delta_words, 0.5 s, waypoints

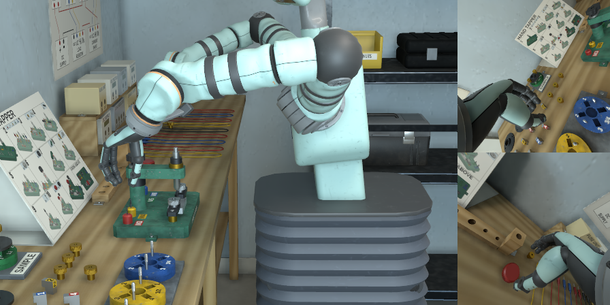R -244 488 2160, 1 100 -1, -96 1 29, 64, tips 13 1 105, 20 78 106, 5 78 105. L -195 398 1321, 0 100 0, 92 0 -40, 19, tips 13 -24 105, 20 -55 105, 5 -55 105. Base. Camera 617, 0 26 97, 100 1 0

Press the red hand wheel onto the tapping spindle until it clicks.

R left 1 down 69 away 28 ccw 1 close 1t500500500i500500500m500500500 L right 0 tipaway 0t500501500i499501500m500500500 B500501500
